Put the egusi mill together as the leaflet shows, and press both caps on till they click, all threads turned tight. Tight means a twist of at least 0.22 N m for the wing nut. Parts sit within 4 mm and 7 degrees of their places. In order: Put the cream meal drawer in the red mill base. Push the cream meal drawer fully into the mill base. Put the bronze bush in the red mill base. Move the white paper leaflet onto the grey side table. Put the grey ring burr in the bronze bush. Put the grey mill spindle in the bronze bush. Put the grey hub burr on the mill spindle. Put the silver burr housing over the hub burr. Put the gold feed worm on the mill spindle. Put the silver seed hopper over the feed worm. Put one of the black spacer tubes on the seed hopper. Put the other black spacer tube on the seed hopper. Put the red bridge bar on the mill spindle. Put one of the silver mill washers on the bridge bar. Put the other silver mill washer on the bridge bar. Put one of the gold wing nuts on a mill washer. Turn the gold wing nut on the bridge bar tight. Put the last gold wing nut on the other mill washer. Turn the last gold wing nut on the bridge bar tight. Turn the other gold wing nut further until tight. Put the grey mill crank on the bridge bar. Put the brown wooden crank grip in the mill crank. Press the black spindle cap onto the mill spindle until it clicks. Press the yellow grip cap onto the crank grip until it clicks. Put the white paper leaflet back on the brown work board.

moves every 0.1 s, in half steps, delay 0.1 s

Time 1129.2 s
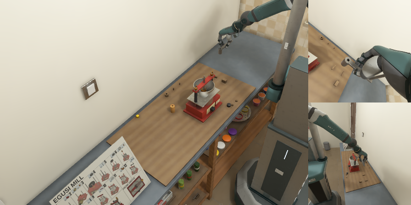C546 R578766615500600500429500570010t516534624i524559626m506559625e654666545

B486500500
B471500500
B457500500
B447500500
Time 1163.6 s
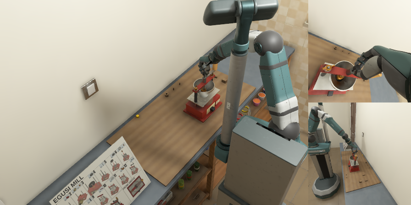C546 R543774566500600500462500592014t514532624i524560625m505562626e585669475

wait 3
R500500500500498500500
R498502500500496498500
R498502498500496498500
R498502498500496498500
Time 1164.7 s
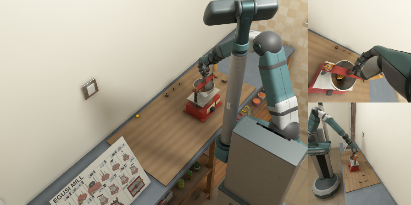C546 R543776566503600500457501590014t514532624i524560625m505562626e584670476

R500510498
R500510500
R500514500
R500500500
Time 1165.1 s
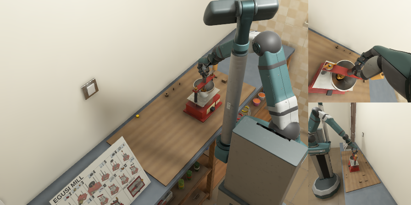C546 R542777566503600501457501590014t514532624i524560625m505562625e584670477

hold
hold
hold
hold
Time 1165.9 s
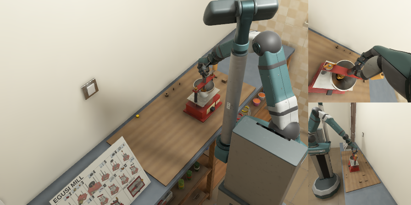C546 R543776566503600500457501590014t514532624i524560625m505562626e584670476

R500496500
R500498500
hold
hold
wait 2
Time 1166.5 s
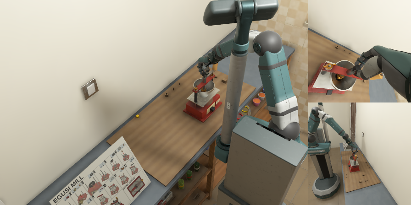C546 R543775566503600500457501590014t514532624i524560625m505562626e584670476

R500502500
R500506500
R500510500
R500512500
R502512498
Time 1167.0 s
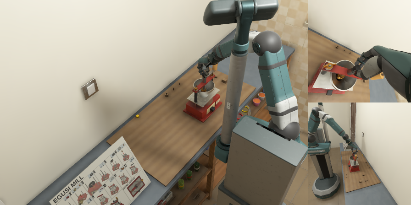C546 R543777566503600500457501590014t514532624i524560625m505562626e584670477

R502514498
R500510500
hold
hold
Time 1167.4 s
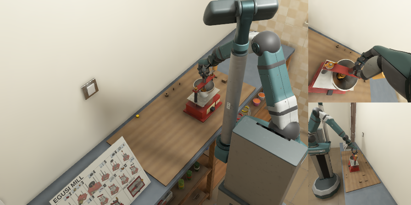C546 R543779566503600500457501590014t514532624i524560625m505562626e584671478

R500506500
R500510500
R500514500
R500520500
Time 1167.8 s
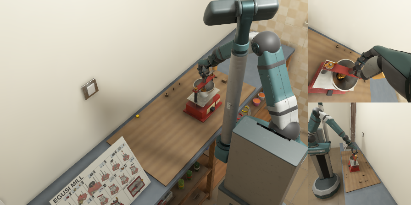C546 R543779566503600501457501590014t513532624i524560625m505562625e584671478

R500524500
R500526498
R500526498
hold
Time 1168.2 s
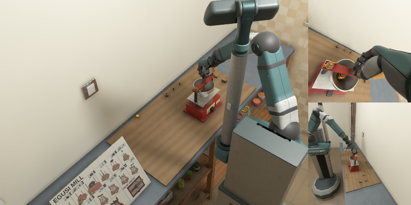C546 R543780566503600502457500590014t513531624i524559624m505561624e583672479

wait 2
R500518498
R500512498
R500506498
R500500498
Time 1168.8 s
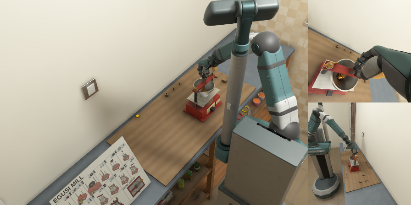C546 R543780566503600501457500590014t513531624i524559624m505561625e584671478

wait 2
Rt505522493i498491497m500489496
Rt502511497i499496498m500495498
Rt499500500i500501500m500501500
R500502500t499498500i500502500m500502500
Rt500496499i500504500m500504500
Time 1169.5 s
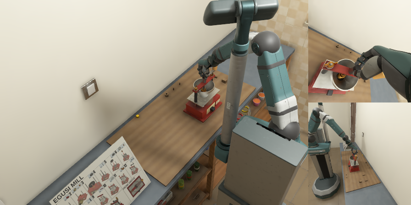C546 R543780566503600501457501590017t513530625i524560624m505562625e584671478

Rt501490499i500511500m500510500
R500500500i500512501m501511500
Rt501494500i500508501m501506500
Rt501499500
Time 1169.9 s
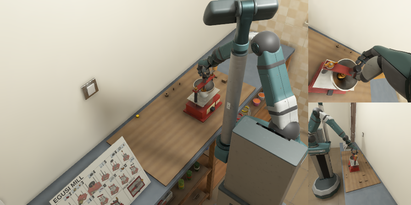C546 R543780566503600500457501590036t514521624i524571625m505572625e584671478

hold
hold
R502474500
R508448500500502502500t501509499i499496499m500497499
R528432503500512506500t500502500i500498500m500498500
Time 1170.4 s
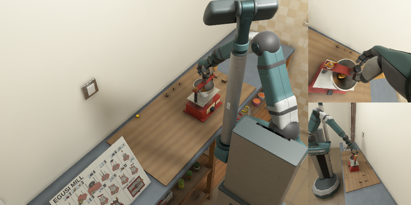C546 R543776566503600500457501590036t515521624i524572625m506572625e585669476

R556434506498524510500t501511498i499494499m500495499
R592456512495540516500t500498501i500501501m500501501
R619480515495552520500t501508498i500497499m500497499
R623496515497552520500t499495502i501502501m500502501
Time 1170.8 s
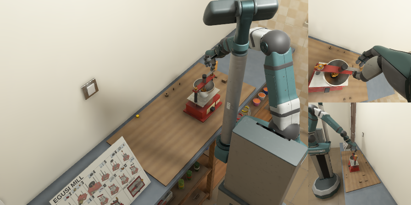C546 R557765568494600499478500598027t516527623i523569625m506570625e592665469

R610506513499546518500t500496501
R576520509499532512500
R542532506500516506500t500497500i500501500
R520526503
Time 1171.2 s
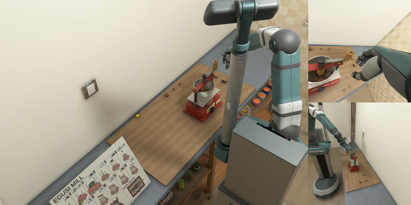C546 R575767570483599501507500600031t515524624i524570626m506571625e596665470

hold
R504500500500500500500
R502500500
hold
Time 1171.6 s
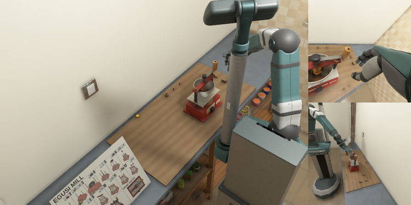C546 R576769570483598501508500600032t515523624i524570626m506571625e597665471

B500500505
B500500510
B500500511
B497500505
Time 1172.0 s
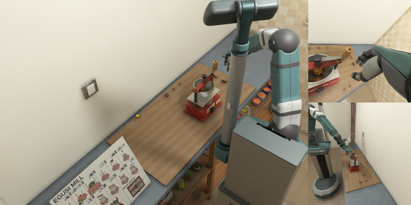C546 R574770570483598501507500600032t515523624i524570626m506571625e596665471

B487500501
B474500499
B460500499
B450500499
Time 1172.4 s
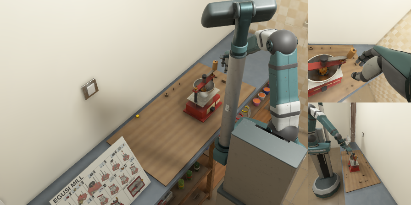C546 R567770563483598501506500600032t515523624i524570626m506571625e589665464

B442500499
B438500499
B437500499
B440500500
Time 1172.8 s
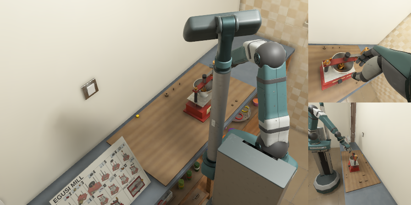C546 R552770546483598501506500600032t515523624i524570626m506571625e572665445

B445500500
B455500500
B467500500
B481500500
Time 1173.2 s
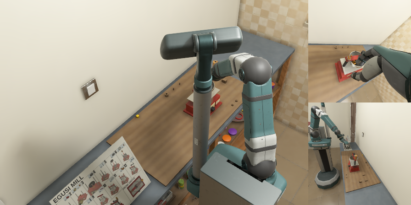C546 R536769529483599501506500600032t515523624i524570626m506571625e559665430

B493500501
B500500508
B501500519
B500500531
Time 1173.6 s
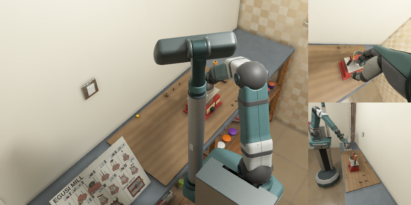C546 R534770528483598501505500600032t515523624i524570626m506571625e557665429

R496498498 B500500541
B500500551
R500500500 B500500559
B500500567
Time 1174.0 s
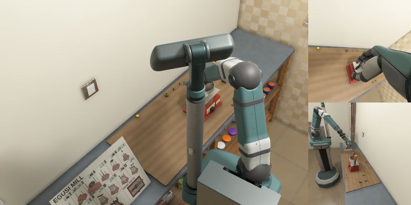C546 R515770524483598498492500600032t515523624i524570626m506571625e550665429

R497500497 B500500572
B500500577
B500500580
B500500582
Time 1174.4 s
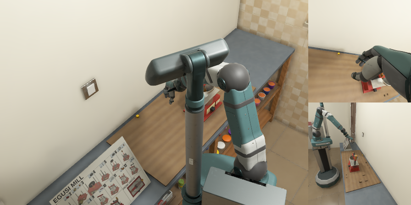C546 R485770512483598495471500596032t515523624i524570626m506571625e540665427

B500500581
B500500579
B500500576
B500500571
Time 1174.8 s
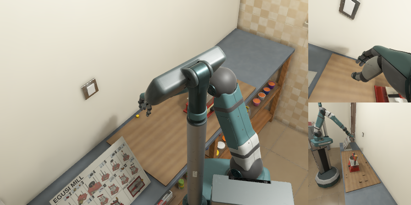C546 R456770492485598491449500586032t515523624i524570626m506571625e529665422

B500500564
B500500556
R501500501 B500500547
B500500537
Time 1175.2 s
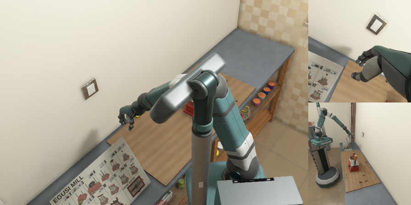C546 R438770472487598488434500575032t515523624i524570626m506571625e523665418

B500500527
B500500516
R502498503
hold
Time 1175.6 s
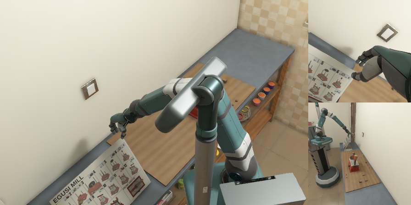C546 R432770464488598488429500570032t515523624i524570626m506571625e521665416

hold
hold
hold
E495499
E477495
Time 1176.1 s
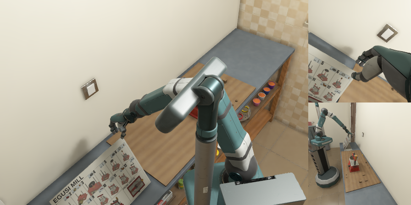C546 R432770465488599488429500571032t515523624i524570626m506571625e521665416

E447487
E412479
E382471
E362466
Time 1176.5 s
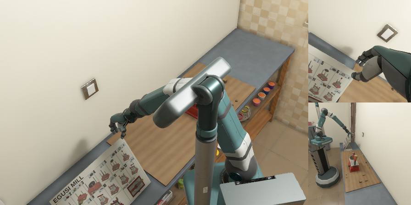C546 R432770465488598488429500571032t515523624i524570626m506571625e521665416

E355465
E362467
E382471
E413479
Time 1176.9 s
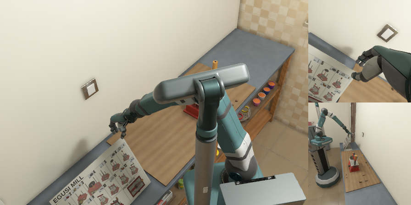C546 R432770465488598488429500571032t515523624i524570626m506571625e521665416

hold
hold
hold
hold
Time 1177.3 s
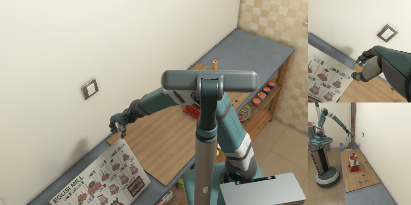C546 R432770465488598488429500571032t515523624i524570626m506571625e521665416

hold
hold
hold
R504506526500504500500
R509512555500510500500
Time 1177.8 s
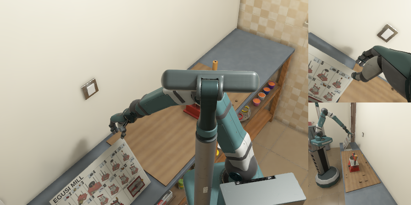C546 R432770466488599488430500571032t515523624i524570626m506571625e521666417

R513520585500516500500
R517524607500520500500
R519528621500520500500
R522528628500520500500
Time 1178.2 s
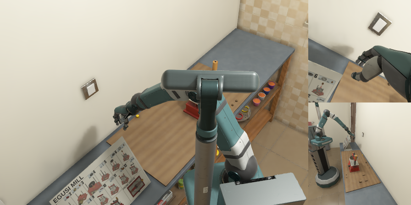C546 R435775487487598489440501580032t515523624i524570626m506571625e517671426

R523528632502520502500
R523530632502520502500
R525530632502518500500
R525530632500518500500
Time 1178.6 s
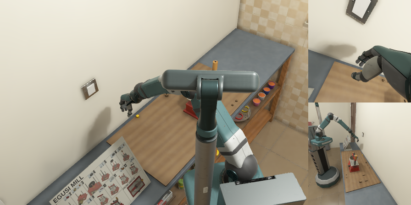C546 R439781514485599491452501588032t515523624i524570626m506571625e513681441

R523528632502518502500
R523530632502516502500
R522540626502514500500
R521554618502512500500
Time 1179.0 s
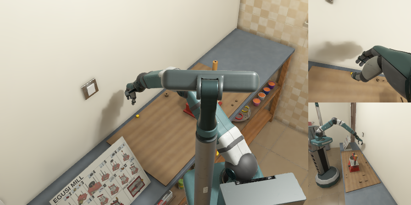C546 R443788541484598493462501593032t515523624i524570626m506571625e511696455

R517574596502510502500
R513588569502508502500
R508592539
R505590519
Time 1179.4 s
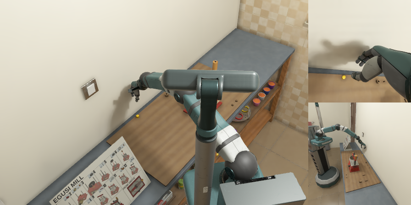C546 R445805556484598494468501595032t515523624i524570626m506571625e509716466

R501586508
R500582502
R500568500
R502552500
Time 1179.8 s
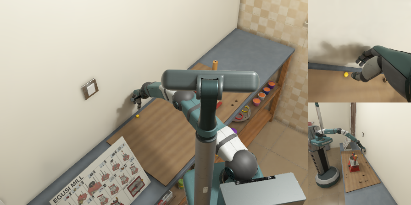C546 R446824557484599494468500595032t515523624i524570626m506571625e508728468

R500526500
hold
R500500500
hold
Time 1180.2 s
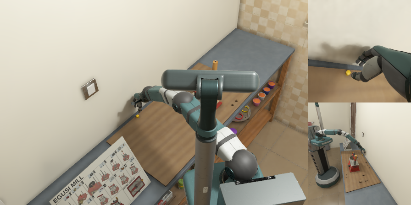C546 R446826557484599495468500595032t515523624i524570626m506571625e507731469

hold
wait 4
R500498498
hold
hold
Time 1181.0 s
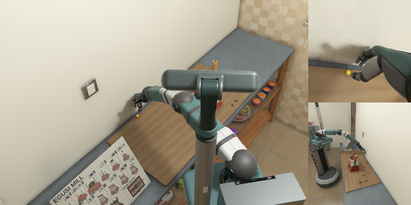C546 R446826557484598495468500595032t515523624i524570626m506571625e507731469

hold
R498522498
R493542497
R491554497
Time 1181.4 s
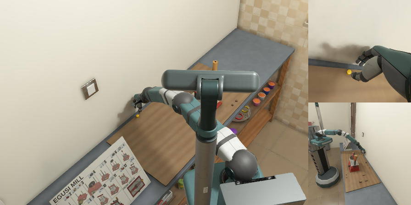C546 R445830557484598494467500595032t515523624i524570626m506571625e507735469

R491552497
R491546497500498500500
R494536499
R498522498
